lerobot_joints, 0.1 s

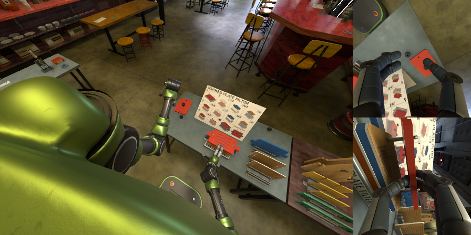R joints -38 -18 91 -51 -40 69, 496 -74 105, 100 -1 4, -4 0 100, 5, tips 0 -11 144, 12 12 146, -12 12 146. L joints 14 16 103 -22 -86 -149, 573 386 232, 0 0 -100, 64 77 0, 46, tips 0 32 146, 12 -31 147, -12 -31 147. Torso joints 748. Base. Camera 93 38 920, 47 29 -84, 53 -85 0
{"right_j1.pos": -38.3, "right_j2.pos": -17.6, "right_j3.pos": 90.9, "right_j4.pos": -50.9, "right_j5.pos": -39.9, "right_j6.pos": 69.5, "right_grip.pos": 4, "right_thumb_x.pos": 0.0, "right_thumb_y.pos": -10.8, "right_thumb_z.pos": 144.2, "right_index_x.pos": 11.5, "right_index_y.pos": 11.5, "right_index_z.pos": 146.1, "right_middle_x.pos": -11.5, "right_middle_y.pos": 11.6, "right_middle_z.pos": 146.2, "left_j1.pos": 13.9, "left_j2.pos": 16.4, "left_j3.pos": 103.1, "left_j4.pos": -22.3, "left_j5.pos": -85.7, "left_j6.pos": -148.8, "left_grip.pos": 36, "left_thumb_x.pos": 0.0, "left_thumb_y.pos": 32.2, "left_thumb_z.pos": 145.6, "left_index_x.pos": 11.5, "left_index_y.pos": -30.7, "left_index_z.pos": 146.6, "left_middle_x.pos": -11.5, "left_middle_y.pos": -30.7, "left_middle_z.pos": 146.6, "t1.pos": 747.5, "forward.pos": 0.0, "left.pos": 0.0, "turn_left.pos": 0.0}

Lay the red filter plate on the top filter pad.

{"right_j1.pos": -37.7, "right_j2.pos": -17.3, "right_j3.pos": 92.1, "right_j4.pos": -42.7, "right_j5.pos": -42.4, "right_j6.pos": 62.1, "right_grip.pos": 1, "right_thumb_x.pos": 0.0, "right_thumb_y.pos": -11.8, "right_thumb_z.pos": 144.2, "right_index_x.pos": 11.5, "right_index_y.pos": 12.5, "right_index_z.pos": 146.1, "right_middle_x.pos": -11.5, "right_middle_y.pos": 12.6, "right_middle_z.pos": 146.2, "left_j1.pos": 13.9, "left_j2.pos": 16.4, "left_j3.pos": 103.1, "left_j4.pos": -22.3, "left_j5.pos": -85.7, "left_j6.pos": -148.8, "left_grip.pos": 36, "left_thumb_x.pos": 0.0, "left_thumb_y.pos": 32.5, "left_thumb_z.pos": 145.8, "left_index_x.pos": 11.5, "left_index_y.pos": -31.1, "left_index_z.pos": 146.6, "left_middle_x.pos": -11.5, "left_middle_y.pos": -31.1, "left_middle_z.pos": 146.6, "t1.pos": 747.6, "forward.pos": 0.1, "left.pos": 0.0, "turn_left.pos": 0.0}
